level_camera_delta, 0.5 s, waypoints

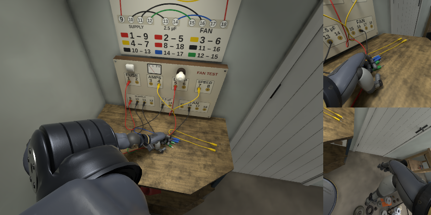R 361 569 -24, -7 99 -13, 68 14 72, 96, tips 15 -12 123, 21 106 124, 4 106 125, -13 107 122, -28 104 102. L 31 723 397, 48 87 -15, -60 20 -78, 7, tips 17 -31 106, 18 -63 107, 7 -44 74, -10 -40 66, -22 -39 59. Base. Head 49 46. Camera 728, 0 72 70, 100 0 0

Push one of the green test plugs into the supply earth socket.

R500500500t500500500r500500500 L495485493491500508501t500501500i499500501m500500500r500500499l500500500 B500500500 E499500
